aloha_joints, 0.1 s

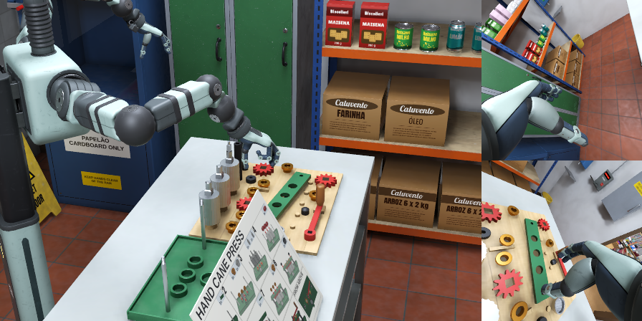R joints 162 83 25 110 65 15 -52, 461 -459 158, 1 0 -100, 95 -30 1, 56, tips 13 5 105, 20 73 105, 5 74 105, -8 34 55. L joints 151 54 43 119 60 0 -31, 489 275 246, 0 0 -100, -100 0 0, 81, tips 13 10 103, 18 -89 104, 3 -89 105, -11 -90 102. Torso joints 786. Base. Camera -357 -1832 1013, 43 77 -47, 87 -50 -3
[2.635, 0.935, 0.757, 2.070, 1.044, -0.002, -0.537, 1.00, 0.013, 0.010, 0.103, 0.018, -0.089, 0.104, 0.003, -0.089, 0.105, -0.011, -0.090, 0.102, 2.830, 1.451, 0.437, 1.919, 1.136, 0.268, -0.907, 0.70, 0.013, 0.005, 0.105, 0.020, 0.073, 0.105, 0.005, 0.074, 0.105, -0.008, 0.034, 0.055, 0.786, 0.000, 0.000, 0.000]

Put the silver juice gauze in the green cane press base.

[2.631, 0.937, 0.755, 2.073, 1.041, 0.005, -0.536, 1.00, 0.013, 0.010, 0.103, 0.018, -0.089, 0.104, 0.003, -0.089, 0.105, -0.011, -0.090, 0.102, 2.757, 1.642, 0.560, 1.808, 1.174, 0.348, -1.114, 0.70, 0.013, 0.005, 0.105, 0.020, 0.074, 0.105, 0.005, 0.074, 0.105, -0.009, 0.034, 0.056, 0.789, 0.000, 0.000, 0.000]
